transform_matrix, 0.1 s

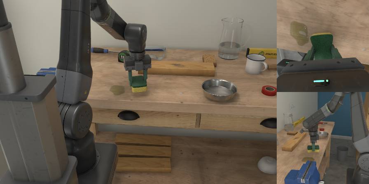R 450 -173 52, 0 0 -100, 31 -95 0, 52. Camera -624 -314 631, 86 11 -50, 12 -99 -2
matrix: 0.950 0.313 -0.001 0.450 0.313 -0.950 -0.002 -0.173 -0.002 0.002 -1.000 0.052; gripper: 0.052

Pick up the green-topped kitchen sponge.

matrix: 0.950 0.313 -0.002 0.455 0.313 -0.950 0.001 -0.132 -0.001 -0.002 -1.000 0.040; gripper: 0.051
